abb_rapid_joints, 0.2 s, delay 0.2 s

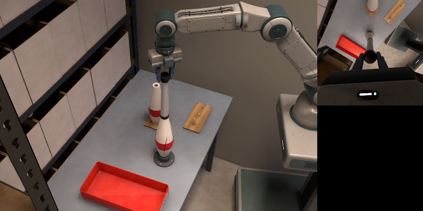R joints -10 36 1 59 0 85 73, 656 104 500, 0 0 -100, -89 -46 0, 38. Torso joints 560. Base. Camera 531 1066 1325, 11 -70 -71, -99 -15 -1
MoveAbsJ [-9.5,36.0,0.7,59.1,-0.4,85.0,72.8], vmax, fine, tool0;
g_MoveTo 37.5;
Set_torso [560.2];
Set_base [0.0,0.0,0.0];

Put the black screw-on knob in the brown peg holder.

MoveAbsJ [-4.5,36.5,10.4,59.2,-6.4,85.1,24.1], vmax, fine, tool0;
g_MoveTo 27.7;
Set_base [0.1,0.0,0.0];
